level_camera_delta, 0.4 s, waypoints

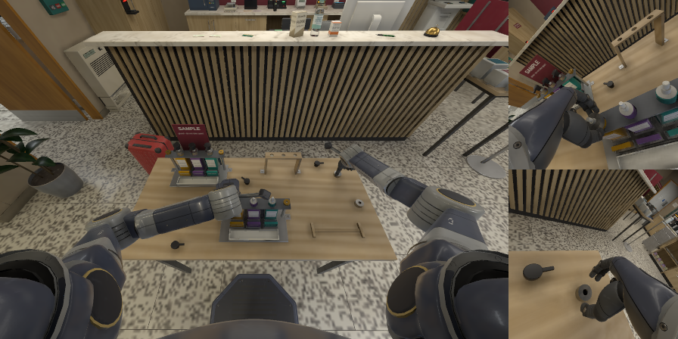R 432 677 522, -1 100 0, 71 0 71, 54, tips 15 12 124, 24 81 125, 6 81 125, -10 40 66, -21 39 59. L -71 565 298, -1 100 0, 15 0 -99, 30, tips 16 -23 124, 24 -67 126, 6 -68 125, -10 -41 66, -21 -39 60. Base. Head 0 52. Camera 720, 0 79 61, 100 0 0

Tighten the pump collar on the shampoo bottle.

R499499500500500500500t500500500i500500500r500500499l499500499 L498501498499601500483t501472492i499511497m499513495r500500495l501499496 B500500500
